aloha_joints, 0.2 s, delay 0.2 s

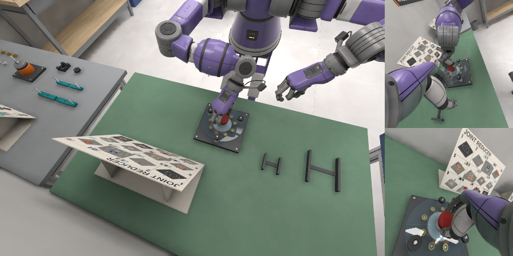R joints 113 17 -96 108 51 -101 117, 496 -6 75, 1 0 -100, 89 -45 0, 40, tips 15 18 124, 24 73 125, 5 72 124, -10 43 56. L joints 131 75 -92 123 111 -62 -19, 413 195 202, 0 0 -100, -42 91 0, 37, tips 15 -21 125, 24 -73 126, 6 -73 125, -10 -40 66. Torso joints 417. Base. Camera 877 59 696, -42 -24 -88, -36 93 -8
[2.281, 1.318, -1.602, 2.144, 1.929, -1.089, -0.337, 0.39, 0.015, -0.021, 0.125, 0.024, -0.073, 0.126, 0.006, -0.073, 0.125, -0.010, -0.040, 0.066, 1.968, 0.304, -1.684, 1.887, 0.882, -1.770, 2.038, 0.41, 0.015, 0.018, 0.124, 0.024, 0.073, 0.125, 0.005, 0.072, 0.124, -0.010, 0.043, 0.056, 0.417, 0.000, 0.000, 0.000]

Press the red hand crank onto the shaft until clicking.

[2.279, 1.319, -1.604, 2.145, 1.928, -1.088, -0.338, 0.38, 0.015, -0.021, 0.125, 0.024, -0.073, 0.126, 0.006, -0.073, 0.125, -0.010, -0.040, 0.066, 2.000, 0.328, -1.686, 1.922, 0.896, -1.733, 1.979, 0.26, 0.018, 0.054, 0.112, 0.021, 0.055, 0.121, 0.006, 0.056, 0.119, -0.010, 0.043, 0.056, 0.418, 0.000, 0.000, 0.000]
